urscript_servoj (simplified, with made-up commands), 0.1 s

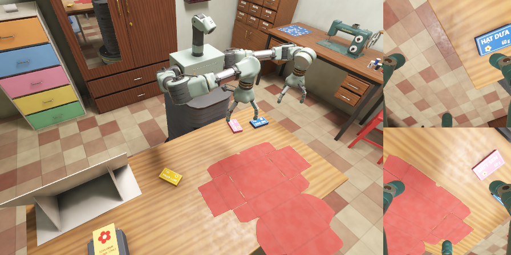R joints 114 18 -85 93 -110 124 122, 452 -35 243, 1 1 -100, -6 100 1, 129, tips 0 -73 147, 63 36 147, -63 36 147. L joints 103 62 -80 106 -130 138 -97, 438 357 174, 1 -1 -100, -2 -100 1, 128, tips 0 72 147, 62 -36 147, -62 -36 147. Torso joints 224. Base. Camera 942 -610 876, -59 37 -71, 53 85 1
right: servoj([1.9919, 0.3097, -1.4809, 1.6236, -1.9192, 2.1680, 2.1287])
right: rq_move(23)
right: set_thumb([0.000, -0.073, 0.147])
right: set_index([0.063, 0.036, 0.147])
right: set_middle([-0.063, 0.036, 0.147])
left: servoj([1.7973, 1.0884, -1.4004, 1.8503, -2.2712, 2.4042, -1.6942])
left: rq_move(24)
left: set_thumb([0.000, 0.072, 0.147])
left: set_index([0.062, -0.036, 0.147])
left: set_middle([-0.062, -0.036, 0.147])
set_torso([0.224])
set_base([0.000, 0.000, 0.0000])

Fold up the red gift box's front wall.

right: servoj([1.9478, 0.3566, -1.4702, 1.6934, -1.9242, 2.0521, 1.8988])
right: rq_move(51)
right: set_thumb([0.000, -0.066, 0.146])
right: set_index([0.054, 0.031, 0.147])
right: set_middle([-0.054, 0.031, 0.147])
left: servoj([1.7365, 1.0694, -1.3477, 1.8434, -2.2154, 2.3217, -1.7142])
left: rq_move(53)
left: set_thumb([0.000, 0.065, 0.147])
left: set_index([0.053, -0.031, 0.147])
left: set_middle([-0.053, -0.031, 0.147])
set_base([0.000, 0.000, 0.0004])
